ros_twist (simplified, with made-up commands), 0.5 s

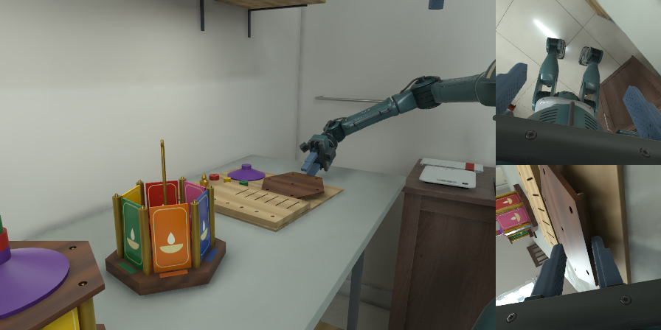R 484 -455 41, 52 71 -48, -29 -38 -88, 30. L 352 26 451, 0 0 -100, 0 -100 0, 110. Base. Camera 638 603 345, 2 -97 -26, -100 -2 1

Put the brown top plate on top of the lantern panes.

right_twist: {linear: {x: -0.001, y: -0.002, z: 0.023}, angular: {x: 0.35, y: -0.26, z: -0.01}}
right_gripper: {position: 0.030}
left_twist: {linear: {x: 0.000, y: 0.000, z: 0.000}, angular: {x: 0.00, y: 0.00, z: 0.00}}
left_gripper: {position: 0.110}
cmd_vel: {linear: {x: 0.000, y: 0.000}, angular: {z: 0.000}}
